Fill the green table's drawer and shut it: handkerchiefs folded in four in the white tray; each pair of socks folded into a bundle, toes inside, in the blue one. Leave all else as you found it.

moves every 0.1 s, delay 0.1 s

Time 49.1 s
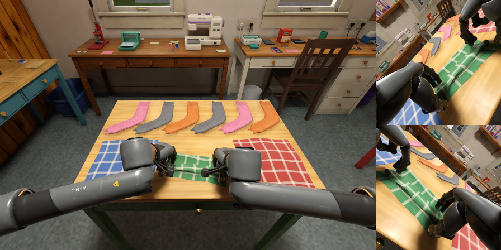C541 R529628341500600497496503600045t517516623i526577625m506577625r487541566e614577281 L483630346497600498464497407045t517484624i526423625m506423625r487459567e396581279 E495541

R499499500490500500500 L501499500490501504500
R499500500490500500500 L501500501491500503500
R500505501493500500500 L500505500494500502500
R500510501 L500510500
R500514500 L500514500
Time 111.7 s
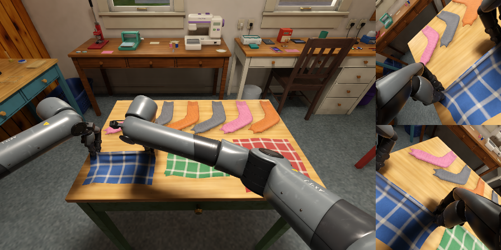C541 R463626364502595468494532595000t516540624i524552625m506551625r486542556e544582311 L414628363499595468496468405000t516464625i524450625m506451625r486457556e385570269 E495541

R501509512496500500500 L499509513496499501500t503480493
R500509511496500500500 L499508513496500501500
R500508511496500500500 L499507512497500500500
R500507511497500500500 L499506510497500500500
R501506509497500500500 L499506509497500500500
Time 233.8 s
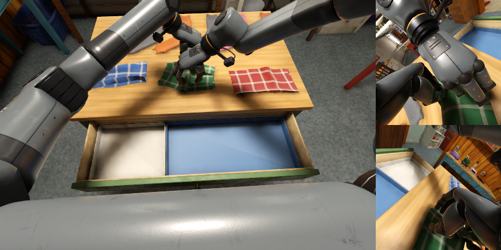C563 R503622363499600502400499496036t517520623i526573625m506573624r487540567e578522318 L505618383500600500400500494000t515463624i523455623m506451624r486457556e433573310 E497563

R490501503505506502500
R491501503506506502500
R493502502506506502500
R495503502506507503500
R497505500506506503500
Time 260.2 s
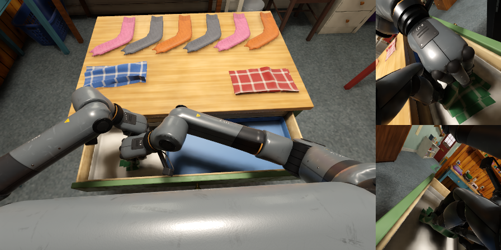C563 R458645296479598506402479494000t516537625i524551625m506551626r486542556e578606284 L457646317479598505402479494000t515462624i523455623m506451624r486457556e387588248 E497563

R514512500500500503500 L513511501501500503500
R512511500500500503500 L512511501500500503500
R512511500500500503500 L511510501500500503500
R510510501500500503500 L510510501500500503500
R510509500500500502500 L509509501
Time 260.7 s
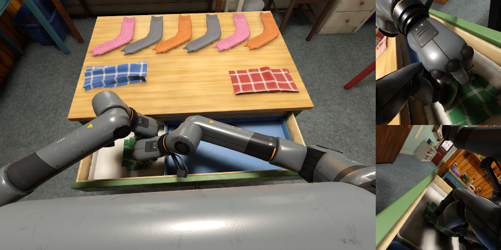C563 R464650297474596506404474494000t516537625i524551625m506551626r486542556e584605280 L463652317473596505404474494000t515462624i523455623m506451624r486457556e391592252 E497563

R508508500500500502500e509496498 L508508501500500502500
R507507500500500502500 L507507500500500502500
R504505501 L504504500
hold
R500500500
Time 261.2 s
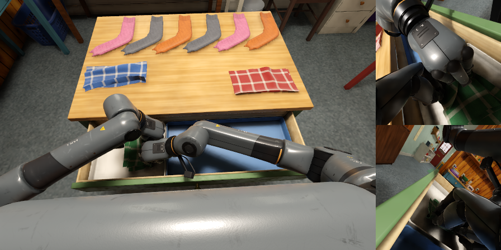C563 R467654297471595505404471494000t516537625i524551625m506551626r486542556e588604279 L466655317471595505405471494000t515462624i523455623m506451624r486457556e394596254 E497563

hold
Lt504478492
R501500500500500501500t503518494i499493498m500495496r500500502 L501500501500500501500t503485495i500499500m500504497r500501502
R502500500t502503497i501507500m500506498r500499505 L502501501t502499498i501489502m500493499r500501505
R502501500500500501500t501493499i501512500m500513499r500500507 L502501500500500501500t502508500i502482502m500486500r500502509
R502500500t501490499i501513499m500513500r500499505 L503501500t502510500i502481501m500485500r500502508
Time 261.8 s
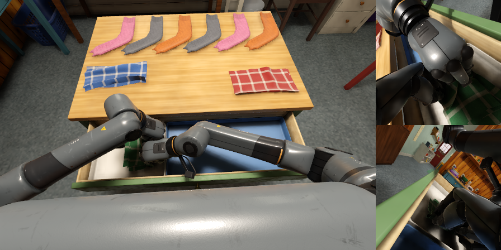C563 R467654297470595506405470494000t516538624i524554626m506555624r487542559e589604279 L467655318470595505405470494000t515462623i524452624m506447623r487458560e395596255 E497563

R503500500500500501500i501511499r500499505 L504500500m500490501r500501505
R504500500t500495500i500505499m500503500r500499504 L503500500r500500502
R504500500t500499500i500501500r500499503 L503500499t500501500i500498500r500500501
R503500500 L504500499
R503500500 L504500500
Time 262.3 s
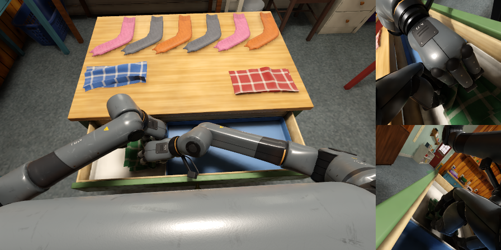C563 R469654297469595505405469494021t517528623i525566624m506565625r487541566e590603278 L468655318469595505405470494020t517471623i525435624m506436624r487460566e396597255 E497563

R503499500 L503500500500500501500m500499501
R503499500 L503500500
L503500500m500498501
R501500500
R501500500
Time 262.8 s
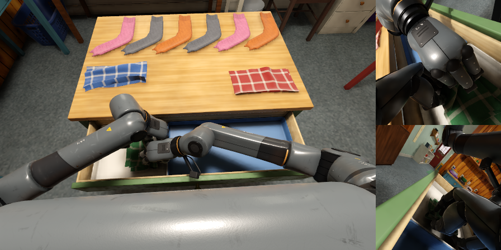C563 R470654297469595505405469494020t517528623i525565625m506565624r487540567e592603278 L470655317469595505405469494020t517471624i525435625m506436625r487460567e397597256 E497563

Lm500497500
hold
R500499500t500497500i500503500m500503500 L501499500t500503500i500497500m500494500
R502495500500500499500 L502495500500500499500m500494501
R504491501500500497500 L504491500500500497500m500494501
R505487501500500496500 L505488501500500496500
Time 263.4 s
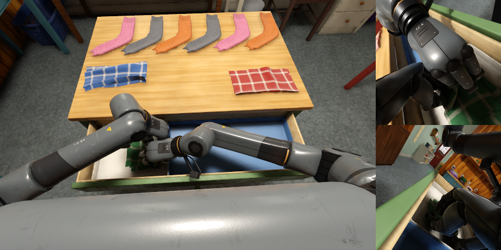C563 R471653297470595506405470494025t517526623i525568625m506568624r487540567e592602278 L470654317470595505405471494026t517474624i525432625m506431625r487460567e396597256 E497563

R505485500500500495500 L505485500500500495500m500501500
R505482500500500495500 L505482500500501495500m500503499
R505481501500500495500 L505481500500500495500
R506480501500500494500e501493512 L506480500500500495500
R506479500500500494500 L506480500500500495500
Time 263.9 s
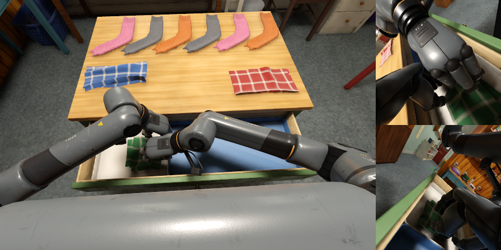C563 R474644297478597506402479495026t517525623i525568625m506568624r487540567e594599282 L474645318479598506402479494026t517474623i525432625m506431624r487460567e395596256 E497563

R507479500501500494500 L507480501501500494500
R508479500500500494500 L508481500500500494500
R509481501500499494500 L510482500500500495500
R510482501500499495500 L512482501500500495500
R512484502500500495500 L512483502500500495500
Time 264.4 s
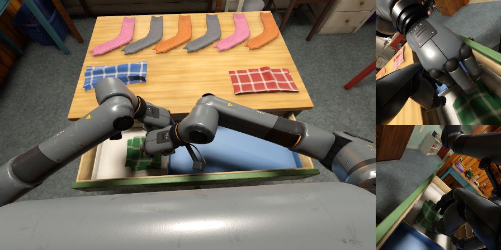C563 R478634297488599506401489494026t517525623i525568625m506568624r487540567e594596286 L478635318488599506401488494026t517474623i525432625m506432624r487460567e395595257 E497563

R513485501500500495500 L512485501500500495500
R512486501500500495500 L512487501500500495500
R512488501500500496500 L512488501501500496500
R511490501500500496500 L511490501501500497500
R509492501500500497500 L510492501500500497500
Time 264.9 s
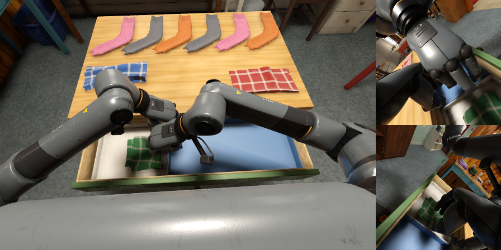C563 R486626298497600507400498494026t517525623i525568625m506568624r487540567e597591289 L485627319497600507400498494026t517474623i525432625m506432624r487460567e397596260 E497563

R505495500
L501499500
hold
hold
B501500499
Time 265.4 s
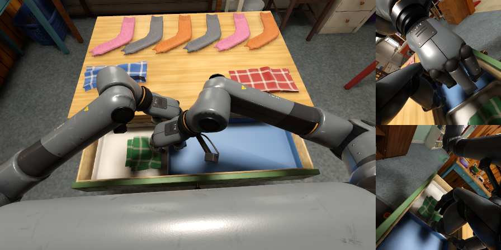C563 R488624298499600507400500494026t517525623i525568625m506568624r487540567e598590290 L487625319499600507400500494026t517474623i525432625m506432624r487460567e398597261 E497563

B506500490
B515500472
L501501502 B525499453
L502501503 B533498441
R502501503 B536498437
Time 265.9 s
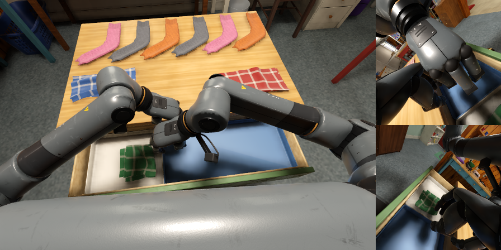C563 R488624298499600507400500494026t517525623i525568625m506568624r487540567e597590291 L487625319500600507400500494026t517474623i525432625m506432624r487460567e397597257 E497563

B533498442
B526499454
B517499471
hold
R498499498
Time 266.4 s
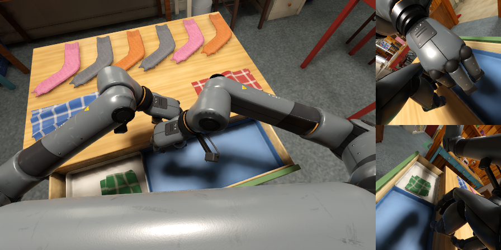C563 R488624298499600507400499494026t517525623i525568625m506568624r487540567e598590289 L487625319499600507400500494026t517474623i525432625m506432624r487460567e397597260 E497563

L499499498
hold
hold
hold
hold
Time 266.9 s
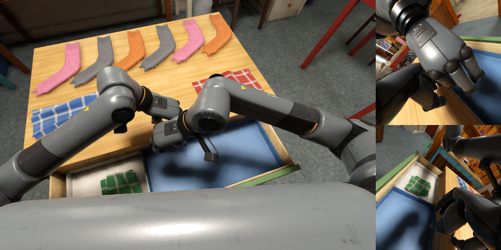C563 R487624298499600507400500494026t517525623i525568625m506568624r487540567e598590289 L487625319499600507400500494026t517474623i525432625m506432624r487460567e398597260 E497563

R505497504500499500500 L504497505500499500500
R511495510499498500500 L508495511499498500500
R515494515499497500500 L512494516499498500500
R516494517499497500500 L513494517499497500500
R517493518499497500500 L514492518499497499500
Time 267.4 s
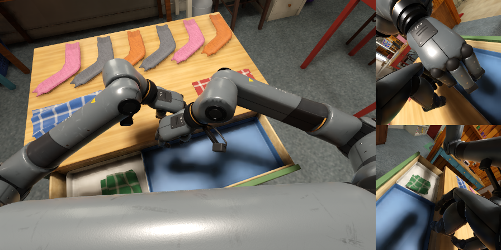C563 R492622303499600506400500491026t517525623i525568625m506568624r487540567e601587289 L491623324499600506400500491026t517474623i525432625m506432624r487460567e400597265 E497563

R518492518498497500500 L515492520499497499500
R521493520498496499500 L516493522499497500500
R522494522498496499500 L518493523499496500500
R522494523498496500500 L519494524499496499500
R523495524498495500500 L519495524498496499500
